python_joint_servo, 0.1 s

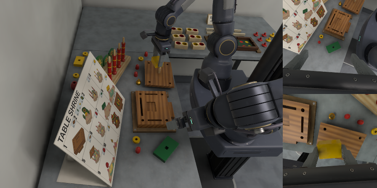R joints 1 11 8 125 -29 51 11, 339 -211 955, -1 -1 -100, 28 -96 1, 55. L joints -15 -12 -29 107 6 77 -88, 333 274 1125, 17 -50 -85, -95 -31 0, 110. Torso joints 515. Base. Camera 532 621 1587, -11 -69 -72, -99 6 10
right.servo_j([0.016, 0.190, 0.144, 2.183, -0.506, 0.890, 0.194])
right.gripper.move(0.055)
left.servo_j([-0.269, -0.210, -0.508, 1.864, 0.110, 1.340, -1.539])
left.gripper.move(0.110)
torso.move(0.515)
base.move(0.000, 0.000, 0.000)

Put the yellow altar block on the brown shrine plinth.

right.servo_j([-0.110, 0.303, 0.176, 2.148, -0.517, 0.872, 0.463])
right.gripper.move(0.045)
left.servo_j([-0.269, -0.209, -0.509, 1.863, 0.111, 1.340, -1.540])
